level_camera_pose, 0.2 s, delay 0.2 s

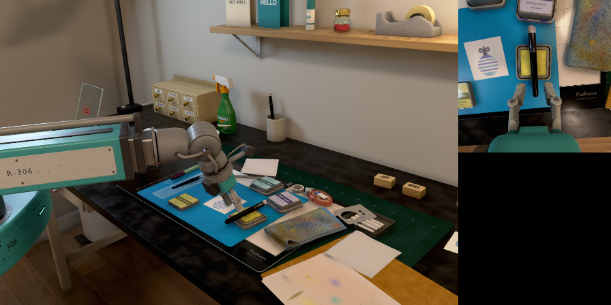R -15 500 885, 28 93 24, 64 0 -77, 30. Camera 570, -2 38 92, 100 5 0
R496625471528593524564500423030

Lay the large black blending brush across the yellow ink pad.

R496613471528593524564500423030
